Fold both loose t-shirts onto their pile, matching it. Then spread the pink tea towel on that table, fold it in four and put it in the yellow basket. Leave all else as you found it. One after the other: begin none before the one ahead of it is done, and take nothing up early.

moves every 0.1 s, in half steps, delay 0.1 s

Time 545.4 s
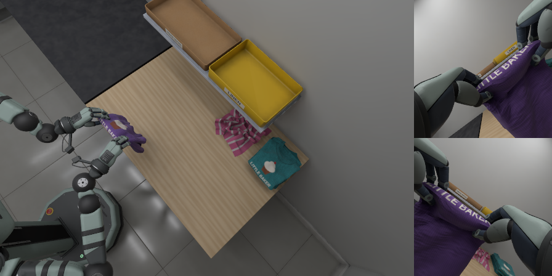C571 R436715311532568566552429548005t514529606i518548607m504547606r489539602e424716198 L416715334569568525448571453003t514469604i518453606m504454605r490462602e317667345

R537472453498498501500 L537470450
R527482466 L526480462
R513492482 L511488478
L501496494
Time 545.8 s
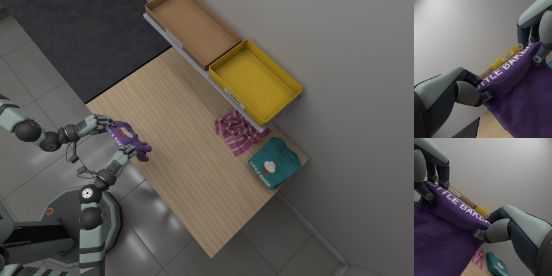C571 R443711303531569566553430548005t514529606i518548607m504547606r489539602e424710189 L423711326569568525447571453003t514469604i518453606m504454605r490462602e324670341

L496498501500500500500
hold
hold
hold
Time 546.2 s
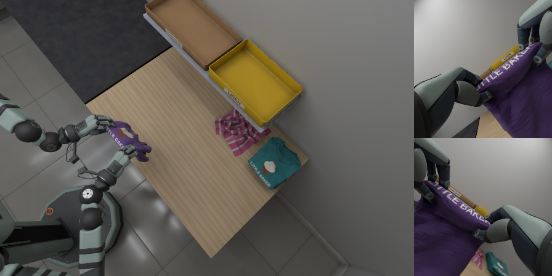C571 R442711304531569565553430548005t514529606i518548607m504547606r489539602e424710189 L423711326569568525447570453003t514469604i518453606m504454605r490462602e324670341

hold
hold
hold
hold
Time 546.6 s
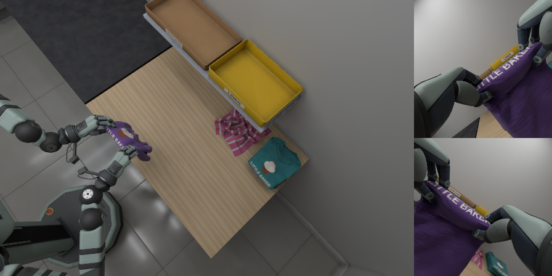C571 R443711304531569565553430548005t514529606i518548607m504547606r489539602e424710189 L423711326569568525447570453003t514469604i518453606m504454605r490462602e324670341

hold
hold
hold
hold
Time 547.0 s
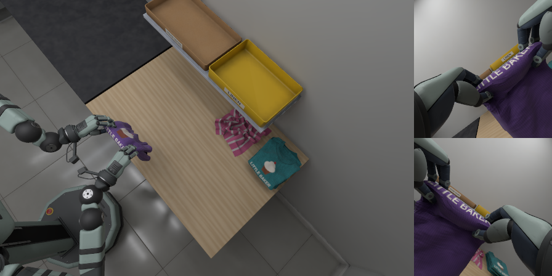C571 R443711304531569565553430548005t514529606i518548607m504547606r489539602e424710189 L423711326569568525447570453003t514469604i518453606m504454605r490462602e324670341

hold
hold
hold
hold
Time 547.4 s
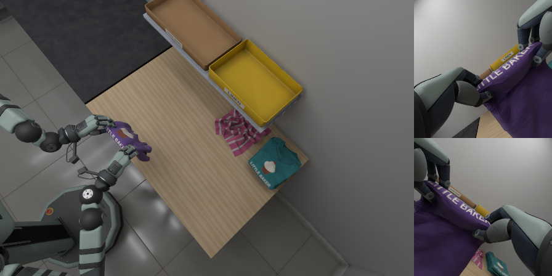C571 R443711304531569565553430548005t514529606i518548607m504547606r489539602e424710189 L423711326569568525447570453003t514469604i518453606m504454605r490462602e324670341

hold
hold
hold
hold
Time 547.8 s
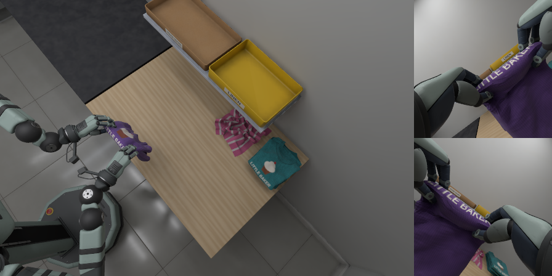C571 R443711304531569565553430548005t514529606i518548607m504547606r489539602e424710189 L423711326569568525447570453003t514469604i518453606m504454605r490462602e324670341

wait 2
R497496500
Re504500505 Le499508498
Re506506508 L494496499e499516498
Re506514511 Le496520498
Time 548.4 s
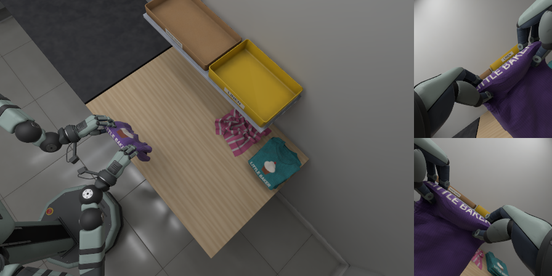C571 R443711303531569565553430549005t514529606i518548607m504547606r489539602e424711190 L422711326569568525447570453003t514469604i518453606m504454605r490462602e324672341

R496494501e506516513 Le496520498
Re507518515 Le496522498
Re507520515 L497496500e496522495
R497498500e505522516 Le496524495
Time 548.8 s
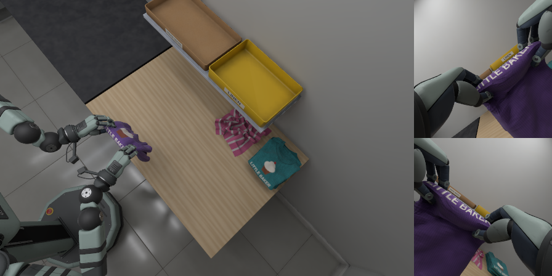C571 R442711304531569565553430548005t514529606i518548607m504547606r489539602e426715192 L422711326569568525447570452003t514469604i518453606m504454605r490462602e323676341

Re505520516 L497498500e496524495
Re505518516 Le496522495
Re504516515 Le496518495
R497498500e503514510 Le498516497
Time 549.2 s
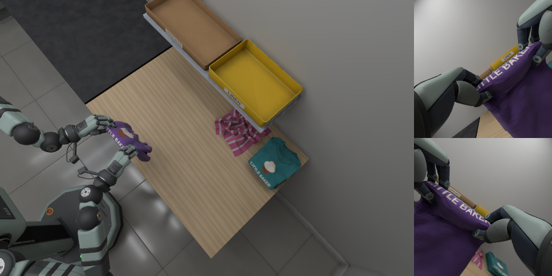C571 R443711304531569565553430548005t514529606i518548607m504547606r489539602e427718195 L423711326569568525447570452003t514469604i518453606m504454605r490462602e321681340

Re503510508 L496500501
hold
hold
L496498498
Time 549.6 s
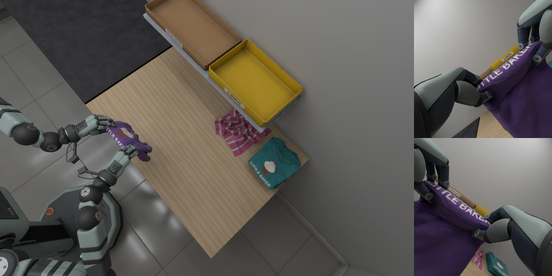C571 R443711304531569565553430548005t514529606i518548607m504547606r489539602e427719196 L423711326569568525447570453003t514469604i518453606m504454605r490462602e321682340

hold
hold
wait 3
B501499500
B504495499
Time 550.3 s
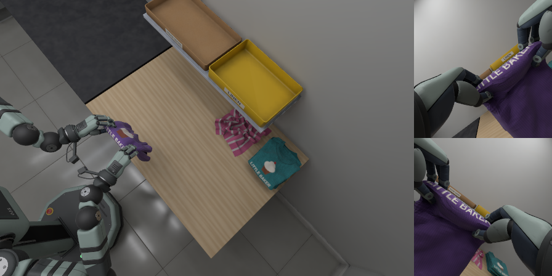C571 R443711304531569565553430548005t514529606i518548607m504547606r489539602e427719196 L423711326569568525447570453003t514469604i518453606m504454605r490462602e321682340

B509489499
B515483499
B520477498
B523472497
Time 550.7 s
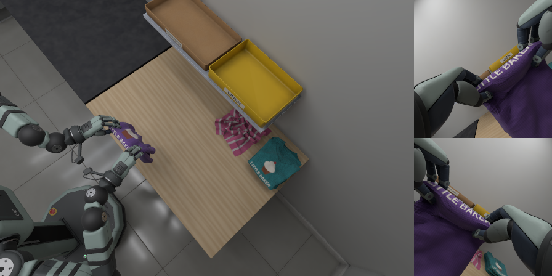C571 R451711302531569565553430548005t514529606i518548607m504547606r489539602e436720194 L431711325569568524447570453003t514469604i518453606m504454605r490462602e331682339

B527467496
B531462496
B534459496
B537455496
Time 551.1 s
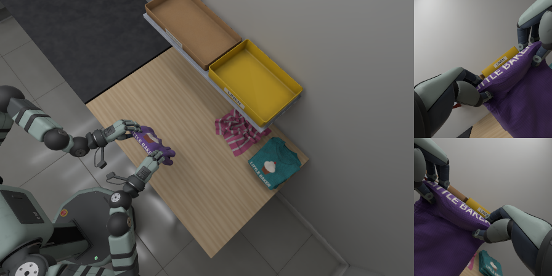C571 R476711297532569565554430548005t514529606i518548607m504547606r489539602e456720190 L456711320569568524446570453003t514469604i518453606m504454605r490462602e352682335

B540452495
B543449495
B544448494
B545446494
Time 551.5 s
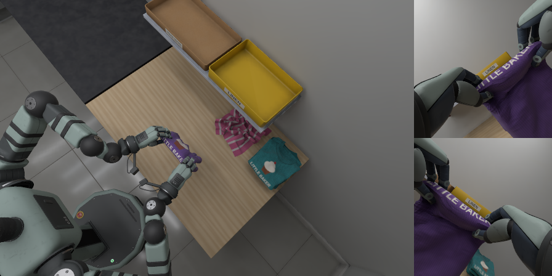C571 R506711290533569564555430547005t514529606i518548607m504547606r489539602e483720184 L487711314570568522446570454003t514469604i518453606m504454605r490462602e382682331

B545445494
B546444495
B545445495
B545446494
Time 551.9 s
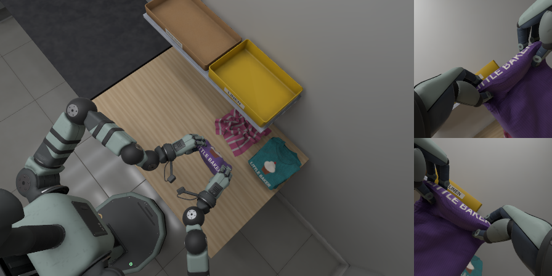C571 R534711284534569564555430546005t514529606i518548607m504547606r489539602e513719177 L515711307570568521445570455003t514469604i518453606m504454605r490462602e414682326

B543448494
B542450495
B539453496
B536457496
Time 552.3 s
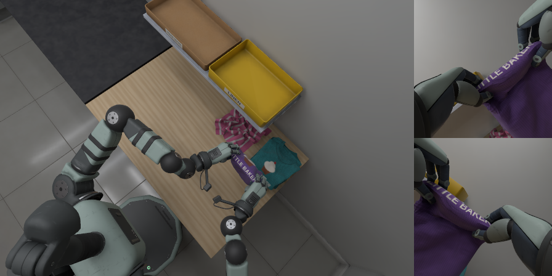C571 R563712276535569563556430545005t513529606i518548607m504547606r489539602e540719170 L545711300570568520444570456003t514469604i518453606m504454605r490462602e444682320

B532461496
B529465496
B525470497
B521475497
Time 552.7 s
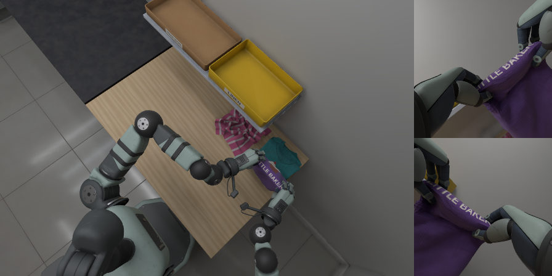C571 R586711270536569563556430544005t513529606i518548607m504547606r489539602e560719165 L567711295570568520444570457003t514469604i518453606m504454605r490462602e465682316

B516481498
B511486499
B506492499
hold
